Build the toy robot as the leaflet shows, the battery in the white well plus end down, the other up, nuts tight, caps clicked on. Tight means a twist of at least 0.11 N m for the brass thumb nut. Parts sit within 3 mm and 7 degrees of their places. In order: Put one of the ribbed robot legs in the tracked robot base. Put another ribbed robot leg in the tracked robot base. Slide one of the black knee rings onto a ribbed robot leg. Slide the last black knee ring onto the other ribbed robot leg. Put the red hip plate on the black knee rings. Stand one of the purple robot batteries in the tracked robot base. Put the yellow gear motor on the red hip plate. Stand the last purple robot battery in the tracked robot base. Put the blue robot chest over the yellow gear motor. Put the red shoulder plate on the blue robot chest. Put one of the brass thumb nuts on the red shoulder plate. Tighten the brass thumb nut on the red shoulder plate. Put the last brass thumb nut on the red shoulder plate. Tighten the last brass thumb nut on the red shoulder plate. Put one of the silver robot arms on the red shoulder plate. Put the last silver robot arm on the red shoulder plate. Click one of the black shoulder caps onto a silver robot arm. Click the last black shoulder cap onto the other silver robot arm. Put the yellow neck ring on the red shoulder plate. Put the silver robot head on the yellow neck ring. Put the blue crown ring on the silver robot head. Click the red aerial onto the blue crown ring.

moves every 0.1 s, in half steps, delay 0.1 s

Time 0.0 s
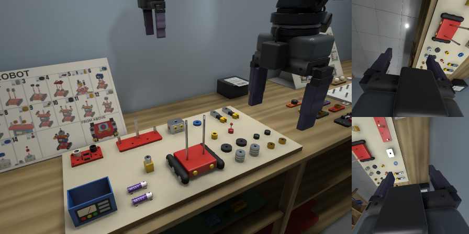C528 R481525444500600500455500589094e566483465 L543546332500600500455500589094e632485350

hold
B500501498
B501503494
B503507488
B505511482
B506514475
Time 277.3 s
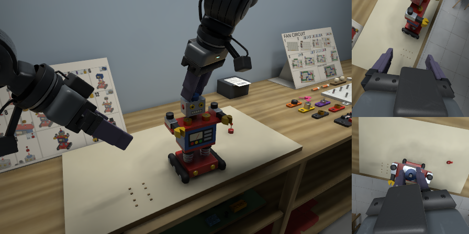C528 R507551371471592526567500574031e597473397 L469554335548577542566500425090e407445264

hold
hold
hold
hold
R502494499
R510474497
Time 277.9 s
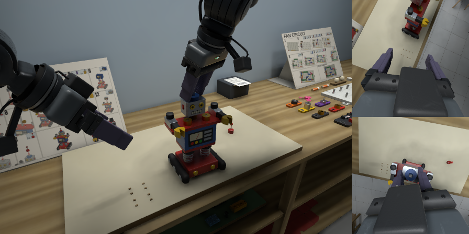C528 R507552371471592526567500574040e597473397 L469554335548577542566500425090e407445264

R525462504500502500500e536500492
R546474534500508500500e551484506
R556500561500514500500e554468521
R555530567500514500500e541458530
R550554560500512500500e524460530
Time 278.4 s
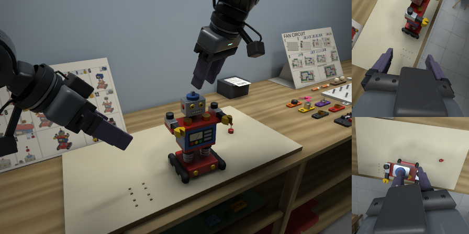C528 R516546378472592527571500570040e608469398 L469554335548577542566500425090e407445264

R545566556500512500500e515472521
R544570555500510500495e511484512
R542570551500510500500e508492504
R543572550500510500500e506500498
R543572550500510500500e504504492
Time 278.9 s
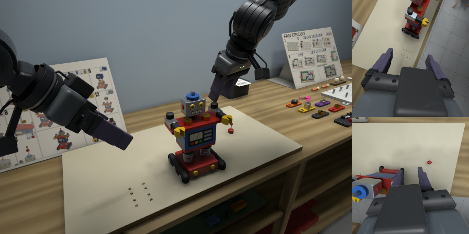C528 R529564393476592530578500562040e612463403 L469554335548577542566500425090e407445264

R543570550500510500500e500510490
R543570550500510500500e497512490
R538568547500510500500e492518489
R525560531e485520486
R512546513500504500500e482520486
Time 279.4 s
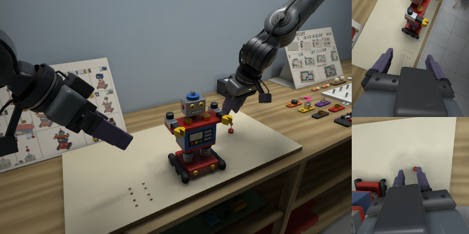C528 R541584407479592532584500554035e612466400 L469554335548577542566500425090e407445264

R505524507
hold
hold
hold
hold
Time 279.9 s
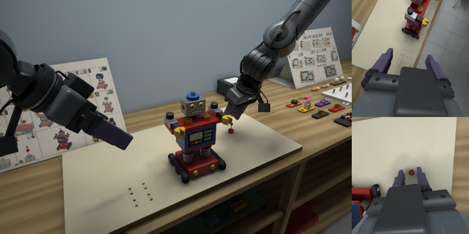C528 R543591409480592533585500553035e609469398 L469554335548577542566500425090e407445264

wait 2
R500516500
R500534500
R499542498
R499540498501500502500
R500530500
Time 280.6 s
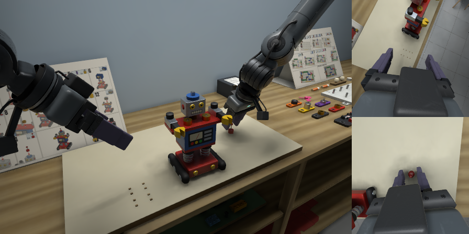C528 R543598410479592533585500553035e606472396 L469554335548577542566500425090e407445264

R500518500
R498508501
hold
R502500499
R503500500500500500475
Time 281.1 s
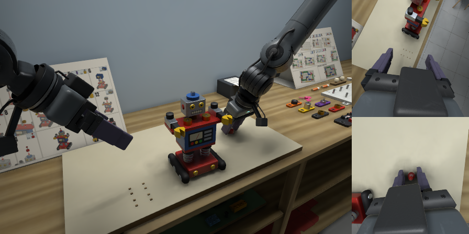C528 R543602409479592533585500553035e603475393 L469554335548577542566500425090e407445264

hold
R500500500
Re495496506
hold
hold
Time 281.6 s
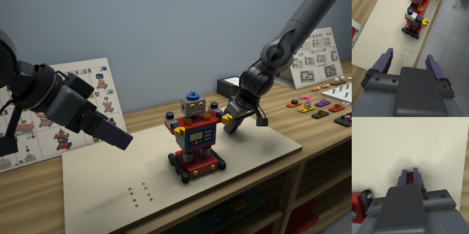C528 R543602410479592533585500553018e603474394 L469554335548577542566500425090e407445264

hold
hold
R498474497500498500500
R490446490
R477430477500494500500
R462422461500492500500e519472526
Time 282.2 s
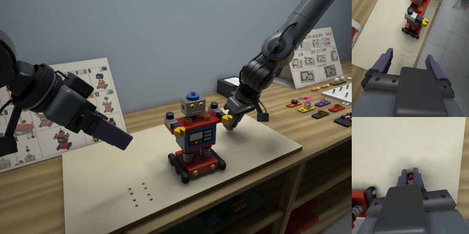C528 R542596408479592533585500553018e606472396 L469554335548577542566500425090e407445264

R456418453500490500500e510474525
R455420451500490500500e506480518
R455420451500490500500e502486513
R454420449500490500500e499490508
R454420452500490500500e496496505
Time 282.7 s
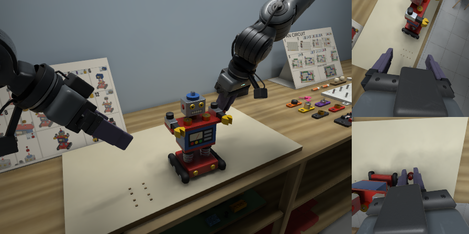C528 R530573396476592531579500561018e610465402 L469554335548577542566500425090e407445264

R454422452500488500500e493502500
R455422451500488500500e490512493
R453424448500490500500e486524480
R448430444500490500500e477540465
R445444441500488500500e469550453
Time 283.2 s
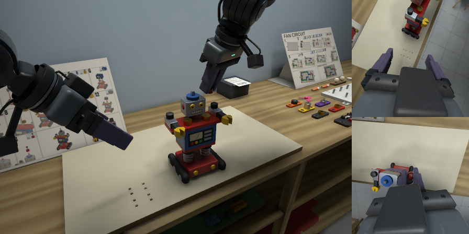C528 R517551382472592528572501569018e608467401 L469554335548577542566500425090e407445264

R455474451502490499500e463538465
R468498466502494499500e465518486
R484506484500496500500e480504500
Re494500502
hold
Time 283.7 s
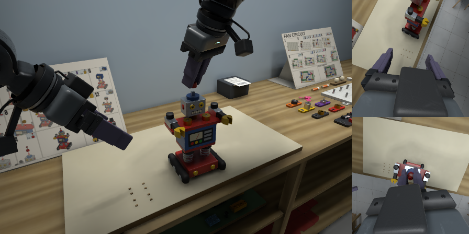C528 R507544371471592527567500574018e600475394 L469554335548577542566500425090e407445264

hold
R500500500
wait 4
R500502500
R500506500
R500510500
R500512500
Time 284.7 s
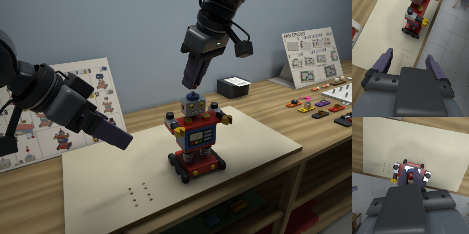C528 R507545371470592526567500575018e600475395 L469554335548577542566500425090e407445264

R499512498
R499510498
R500510500
hold
R500500500
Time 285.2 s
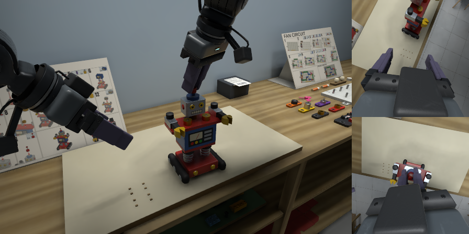C528 R507547371470592527567500575018e598473396 L469554335548577542566500425090e407445264

hold
hold
hold
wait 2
R500496500
R500492500
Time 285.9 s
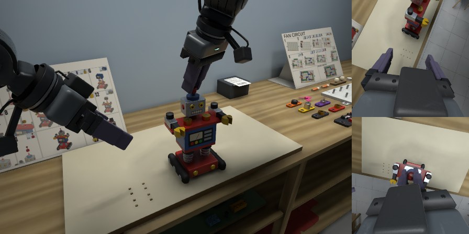C528 R507547371470592526567500575018e598474396 L469554335548577542566500425090e407445264

hold
hold
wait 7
R501502502
R501508502
R501510502
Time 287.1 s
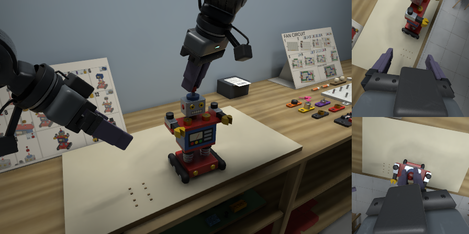C528 R507546371470592526567500575018e599474395 L469554335548577542566500425090e407445264

R498510501
hold
hold
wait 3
R500498503
hold
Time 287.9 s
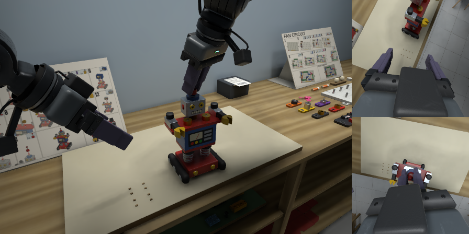C528 R507548371471592526567500575018e598473396 L469554335548577542566500425090e407445264

hold
hold
R500502503
R500506503
R500508503
R500508503
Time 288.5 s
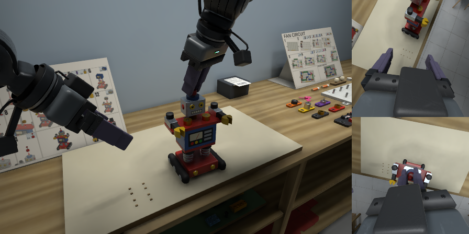C528 R507549372470592526567500575018e598473396 L469554335548577542566500425090e407445264

R500510503
R500512503
hold
hold
R500506503
R500502503
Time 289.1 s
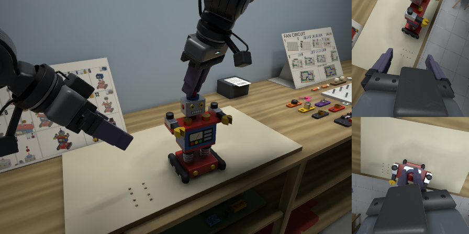C528 R507549371470592526567500575018e598473397 L469555335548577542566500425090e407445264

R500500503
R500498503
R501496502
hold
hold
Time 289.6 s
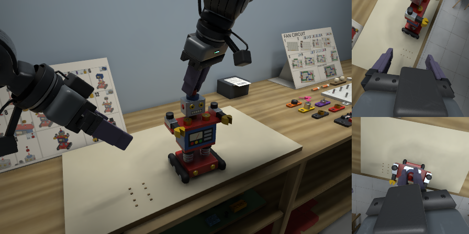C528 R507549371470592526567500575018e598473396 L469554335548577542566500425090e407445264

hold
R500502503
R500504503
R500506503
R500510503
R500512503
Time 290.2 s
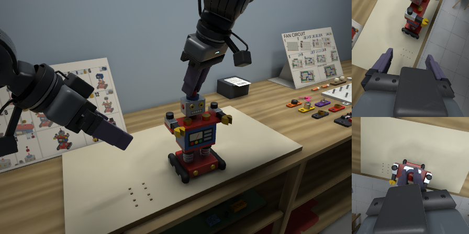C528 R507549372470592526567500575018e598473397 L469554335548577542566500425090e407445264

R498514504
R498516504
R500512503
R500504503
R501498502
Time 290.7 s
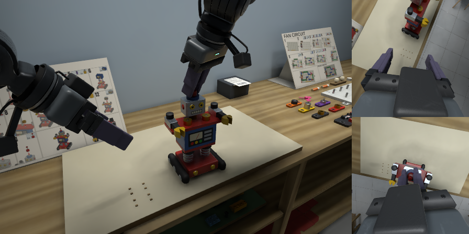C528 R507550371470592526566500575018e598473397 L469555335548577542566500425090e407445264

R501494502
R501492502
hold
R499492498
hold
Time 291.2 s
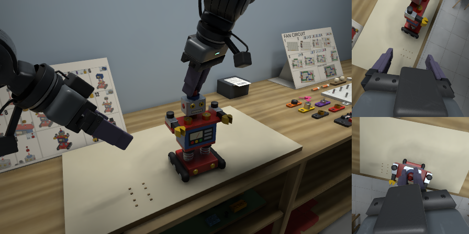C528 R507549372471592527567500575018e598473397 L469554335548577542566500425090e407445264

hold
hold
R500500500
hold
hold
hold
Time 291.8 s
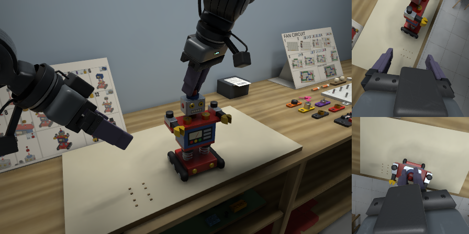C528 R507549372470592527567500575018e598473397 L469554335548577542566500425090e407445264

R500500500
hold
hold
hold
R500500497500500500510
R500500497500500500509
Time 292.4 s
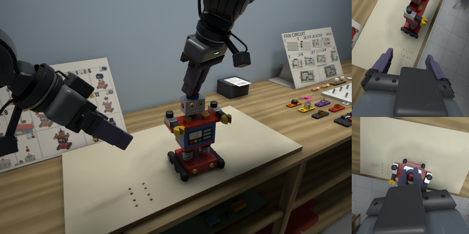C528 R507549372470592527567500575018e598473397 L469554335548577542566500425090e407445264

hold
hold
hold
R505486497
R512464489500500500540
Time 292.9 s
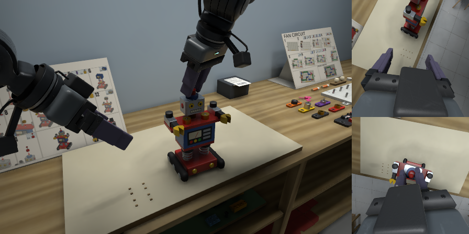C528 R507549372470592527567500575027e598473397 L469554335548577542566500425090e407445264

R527450486498500501540
R543444484500500500540
R562458487502500499540
R577482491500500500539e548452540
R582494498e526422577
